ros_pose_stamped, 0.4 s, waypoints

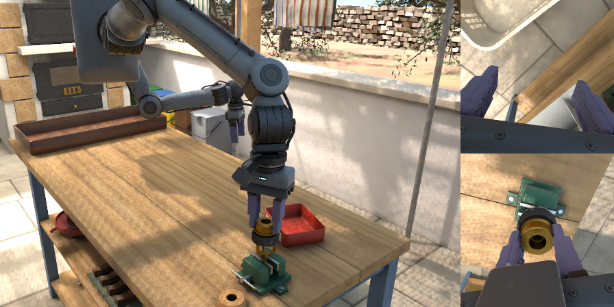R 250 -761 936, 0 0 -100, 72 -70 0, 39. L 525 210 778, 7 -6 -100, -58 -82 1, 94. Camera -47 -1444 1370, 29 89 -36, 95 -31 1
right_pose: {position: {x: 0.2502, y: -0.7609, z: 0.9364}, orientation: {x: 0.922, y: 0.388, z: -0.001, w: 0.001}}
right_gripper: {position: 0.0389}
left_pose: {position: {x: 0.5253, y: 0.2097, z: 0.7783}, orientation: {x: 0.953, y: -0.301, z: 0.041, w: 0.018}}
left_gripper: {position: 0.0940}

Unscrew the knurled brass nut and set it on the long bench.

right_pose: {position: {x: 0.2504, y: -0.7589, z: 0.9368}, orientation: {x: 0.647, y: 0.763, z: -0.001, w: -0.003}}
right_gripper: {position: 0.0002}
left_pose: {position: {x: 0.5257, y: 0.2107, z: 0.7789}, orientation: {x: 0.952, y: -0.301, z: 0.041, w: 0.018}}
